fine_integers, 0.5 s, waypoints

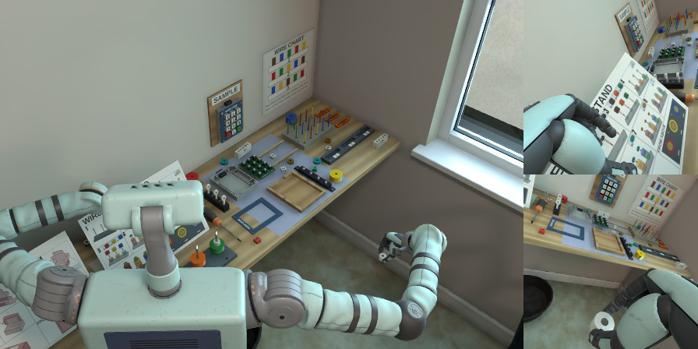R 366 -574 181, -5 31 -95, 98 18 0, 9, tips 13 24 104, 13 54 105, 6 38 53. L 469 180 281, 3 -30 -95, -100 -9 -1, 22, tips 13 -15 105, 13 -63 106, 5 -36 63. Base. Camera -659 -179 1441, 74 -2 -67, -3 -100 0
36615,-57371,18079,-18490,-22148,-2986,917,1310,2409,10371,1291,5395,10509,567,3776,5311,46866,18040,28083,21480,-19735,3438,2200,1263,-1531,10490,1279,-6337,10561,516,-3647,6271,0,0,0

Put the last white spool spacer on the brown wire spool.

36524,-57008,18338,-18496,-22161,-2976,0,1408,3292,10139,1464,4582,10233,567,3779,5302,46758,18442,28061,21472,-19728,3457,2226,1247,-1508,10490,1266,-6345,10561,514,-3635,6316,-674,8751,-1448
